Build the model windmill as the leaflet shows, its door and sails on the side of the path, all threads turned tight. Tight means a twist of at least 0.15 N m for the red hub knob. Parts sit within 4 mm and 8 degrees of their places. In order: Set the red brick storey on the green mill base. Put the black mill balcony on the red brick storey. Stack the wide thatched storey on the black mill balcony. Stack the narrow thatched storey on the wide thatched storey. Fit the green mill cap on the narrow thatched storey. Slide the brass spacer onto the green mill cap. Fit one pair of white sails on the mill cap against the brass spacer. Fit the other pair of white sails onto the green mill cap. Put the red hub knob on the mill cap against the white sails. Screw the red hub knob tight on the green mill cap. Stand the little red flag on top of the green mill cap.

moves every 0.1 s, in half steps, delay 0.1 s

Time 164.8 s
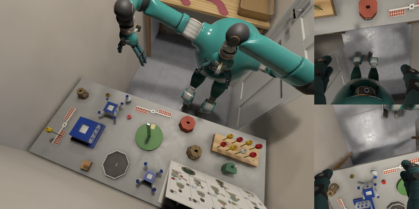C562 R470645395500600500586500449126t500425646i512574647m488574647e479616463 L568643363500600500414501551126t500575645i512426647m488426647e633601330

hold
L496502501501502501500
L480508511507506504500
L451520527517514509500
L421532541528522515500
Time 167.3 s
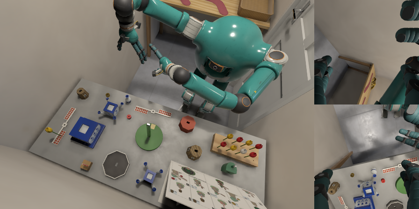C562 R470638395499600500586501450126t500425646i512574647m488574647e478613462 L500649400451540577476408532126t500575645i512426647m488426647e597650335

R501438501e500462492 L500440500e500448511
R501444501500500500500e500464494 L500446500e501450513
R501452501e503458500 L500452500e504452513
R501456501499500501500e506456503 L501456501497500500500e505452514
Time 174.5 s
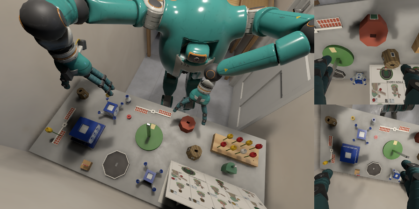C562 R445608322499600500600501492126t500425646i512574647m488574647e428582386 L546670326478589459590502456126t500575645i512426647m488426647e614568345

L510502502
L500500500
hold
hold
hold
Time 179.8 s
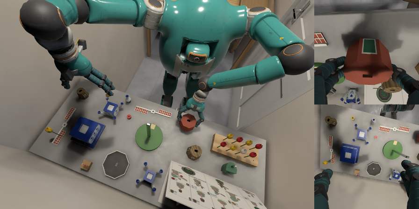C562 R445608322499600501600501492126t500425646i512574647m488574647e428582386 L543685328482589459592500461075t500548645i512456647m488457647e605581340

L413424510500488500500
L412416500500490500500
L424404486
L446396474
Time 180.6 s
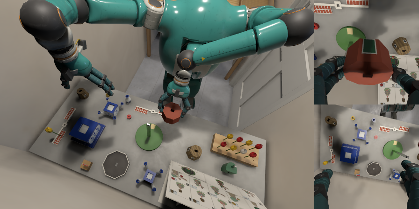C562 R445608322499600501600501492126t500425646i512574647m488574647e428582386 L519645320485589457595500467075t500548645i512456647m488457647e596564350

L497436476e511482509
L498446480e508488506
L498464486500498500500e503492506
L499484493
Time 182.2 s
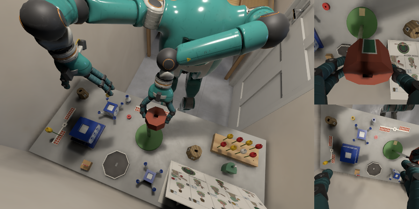C562 R445608322499600501600501492126t500425646i512574647m488574647e428582386 L499641311486589457595499468075t500548645i512456647m488457647e578573351

L468512492500500500500e466522507
L476512495
L489510497
L497514500
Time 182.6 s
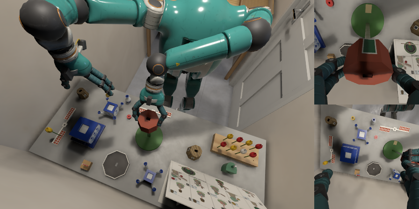C562 R445608322499600501600501492126t500425646i512574647m488574647e428582386 L494644309486590458595499468075t500548645i512456647m488457647e572577352

L500516500
L500518500
L500518500
L500516500
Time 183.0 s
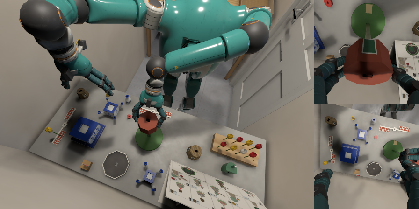C562 R445608322499600501600501492126t500425646i512574647m488574647e428582386 L494648309486589457595499468075t500548645i512456647m488457647e572579352

hold
hold
hold
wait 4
L501524499
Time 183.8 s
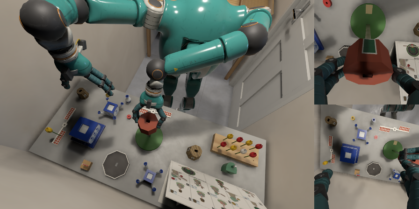C562 R445608322499600501600501492126t500425646i512574647m488574647e428582386 L494649309486589458595499468075t500548645i512456647m488457647e572579351

L501554501
L501578501e489534494
L500590500e485540495
L500598500e483550494
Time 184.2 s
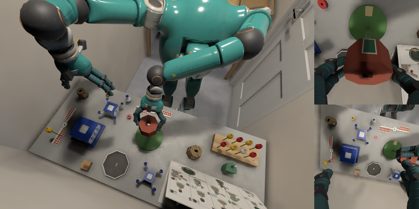C562 R445608322499600501600501492126t500425646i512574647m488574647e428582386 L494662309486589457595499468075t500548645i512456647m488457647e570586350

L501598501e485556495
L501588501e485554498
L500578500e487550501
L500570503500502500500e487546501
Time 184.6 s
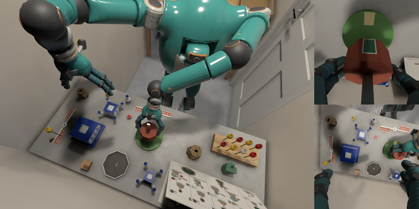C562 R445608322499600501600501492126t500425646i512574647m488574647e428582386 L494685309486590458595499468075t500548645i512456647m488457647e567599349

L500554500
L501538501
L500526503
L499512501
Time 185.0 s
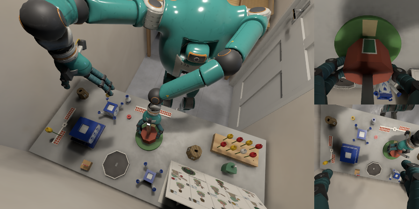C562 R445608322499600501600501492126t500425646i512574647m488574647e428582386 L494694309486589457594499467075t500548645i512456647m488457647e565605350

hold
L501504501
hold
hold
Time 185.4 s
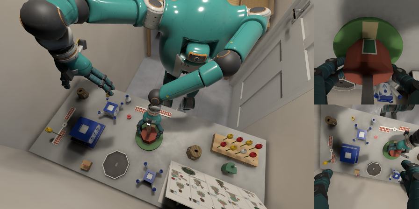C562 R445608322499600501600501492126t500425646i512574647m488574647e428582386 L494694309486589457594499467075t500548645i512456647m488457647e565605350

Lt500487499i500510499m500510499
Lt500496500i500504500m500504500
L500502503t500501500i500499500m500499500
L501498504t500502500i500498500m500498500
L503488509t500503500i500496500m500496500
L504474513t500504500i500496500m500496500
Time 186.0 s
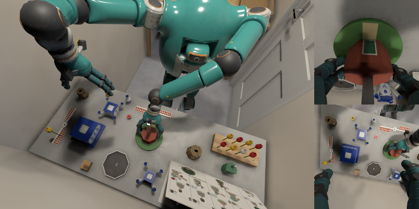C562 R445608322499600501600501492126t500425646i512574647m488574647e428582386 L494693310486589458594499467080t500551645i512454647m488454647e566604350

L505462517t500507500i500491500m500491500
L508456520t500504500m500492500
L508454520e508452500
L506460519e506458503
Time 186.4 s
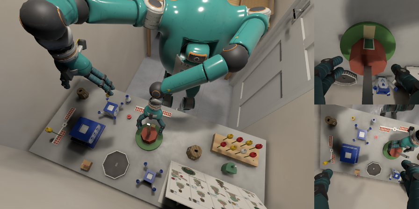C562 R445608322499600501600501492126t500425646i512574647m488574647e428582386 L496684314486589457594499467093t500556645i512446647m488446647e568595349

L502478511
hold
hold
hold
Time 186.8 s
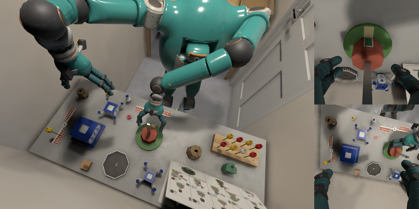C562 R445608322499600501600501492126t500425646i512574647m488574647e428582386 L496681316486589458594499467094t500556645i512445647m488445647e568592349

hold
Rt500498499i500502499m500502499
Rt500491495i500509496m500509496
Rt500482488i500519489m500519489
Rt500477483i500525484m500525484
Rt500481484i500521485m500521485
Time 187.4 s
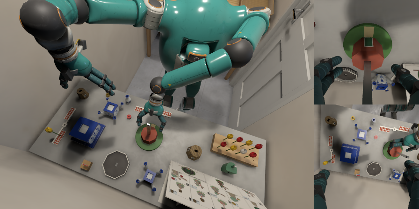C562 R445608322499600501600501492126t500413639i512585641m488585641e428582386 L496681316486589458594499467094t500556645i512445647m488445647e568592349

hold
Rt500495495
hold
hold
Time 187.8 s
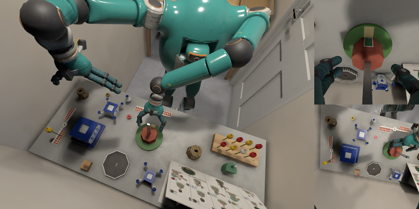C562 R445608322499600501600501492126t500399626i512601629m488601629e428582386 L496681316486589458594499467094t500556645i512445647m488445647e568592349

R500524489t500508508i500490506m500490506e500498503 L522492512
R499550476499502501500t500512510i500487508m500487508e499504499 L546486526499502499500
R500570465496502501500t500512510i500487508m500487508e497518491 L565480538496508496500
R500586456496502501500t500513510i500489508m500489508e498528489 L578478545495512491500
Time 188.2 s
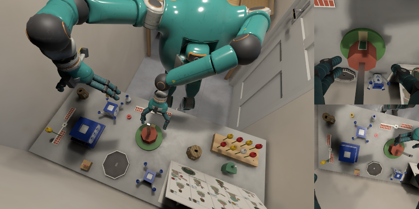C562 R445618317499600500600501492126t500408634i512590636m488590636e428584385 L505679321486589457593497465094t500556645i512445647m488445647e574584348

R499596449493504501500t500502501i500497501m500497501 L589470551492514488500
R502608443493506501500t500511506i500489506m500489506 L596474559493516487500
R506608439490506504500t500502501i500497502m500497502 L591472554493516487500
R511606435487506504500t500514507i500490505m500490505 L586474548495514488500e538444517
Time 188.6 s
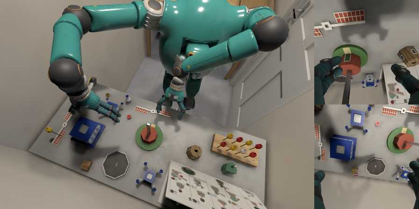C562 R445640305497600494599502488126t500417640i512581642m488581642e429592380 L525672333488587453588488454094t500556645i512445647m488445647e584570350

R517604433486508502500t500499500i500501500m500501500 L575478542496510490500
R521600429483510505500t500505502i500495502m500495502 L562480538496506493500
R528594425479514506500t500515505i500487505m500487505 L553486530499504496500
R534586422474516505500t500502501i500499501m500499501 L540490523
